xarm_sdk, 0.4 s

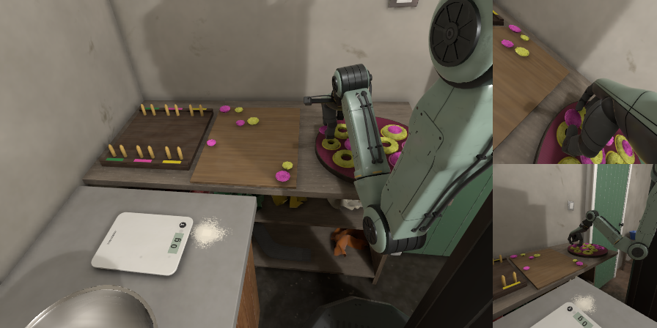R 247 -435 67, 1 0 -100, 16 -99 1, 22, tips 23 28 129, 23 84 130, 8 54 76, -13 51 67. Base. Camera 251 389 642, 24 -72 -66, -97 -25 -8
arm.set_servo_cartesian([247.1, -435.1, 66.8, 179.7, -0.3, 9.2])
arm.set_gripper_position(162)
arm.move_thumb(22.5, 28.0, 128.7)
arm.move_index(22.8, 84.0, 130.1)
arm.move_middle(8.4, 54.1, 76.2)
arm.move_ring(-13.4, 50.7, 67.4)
base.move(0.0, 0.0, 0.0)

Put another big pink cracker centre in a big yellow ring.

arm.set_servo_cartesian([153.5, -438.5, 66.1, 179.7, 0.1, 9.0])
arm.set_gripper_position(50)
arm.move_thumb(22.6, 33.8, 126.6)
arm.move_index(23.6, 78.0, 128.0)
arm.move_middle(8.5, 54.2, 76.3)
arm.move_ring(-13.4, 50.7, 67.3)
base.move(0.0, 0.1, 0.0)
